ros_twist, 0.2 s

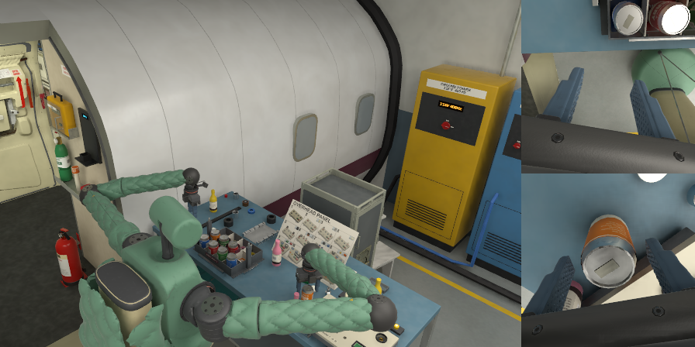R 641 -201 76, 0 -1 -100, 87 -49 0, 76. L 499 461 240, 0 0 -100, -25 -97 0, 50. Base. Camera -604 -1103 1447, 63 62 -46, 71 -70 3

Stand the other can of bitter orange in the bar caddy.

right_twist: {linear: {x: -0.001, y: -0.001, z: -0.009}, angular: {x: 0.00, y: 0.00, z: 0.00}}
right_gripper: {position: 0.076}
left_twist: {linear: {x: 0.000, y: 0.000, z: 0.000}, angular: {x: 0.00, y: 0.00, z: 0.00}}
left_gripper: {position: 0.050}
cmd_vel: {linear: {x: 0.000, y: 0.000}, angular: {z: 0.00}}
